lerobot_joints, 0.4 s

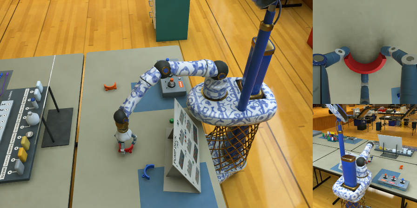R joints -6 70 32 62 -35 57 -98, 620 221 824, 0 1 -100, -73 69 1, 73, tips 0 -44 147, 39 22 146, -39 22 146. Torso joints 579. Base. Camera 533 1178 2166, -7 -68 -73, -99 12 -1
{"j1.pos": -6.0, "j2.pos": 70.0, "j3.pos": 31.8, "j4.pos": 61.5, "j5.pos": -35.4, "j6.pos": 57.1, "j7.pos": -97.5, "grip.pos": 51, "thumb_x.pos": 0.0, "thumb_y.pos": -44.2, "thumb_z.pos": 146.7, "index_x.pos": 38.8, "index_y.pos": 22.5, "index_z.pos": 146.3, "middle_x.pos": -38.7, "middle_y.pos": 21.9, "middle_z.pos": 146.3, "t1.pos": 579.0, "forward.pos": 0.0, "left.pos": 0.0, "turn_left.pos": 0.0}

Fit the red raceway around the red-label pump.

{"j1.pos": -5.9, "j2.pos": 70.0, "j3.pos": 31.8, "j4.pos": 61.6, "j5.pos": -35.4, "j6.pos": 57.0, "j7.pos": -97.5, "grip.pos": 45, "thumb_x.pos": 0.0, "thumb_y.pos": -44.2, "thumb_z.pos": 146.8, "index_x.pos": 38.7, "index_y.pos": 22.5, "index_z.pos": 146.4, "middle_x.pos": -25.6, "middle_y.pos": 14.7, "middle_z.pos": 147.7, "t1.pos": 579.0, "forward.pos": 0.0, "left.pos": 0.2, "turn_left.pos": 0.0}
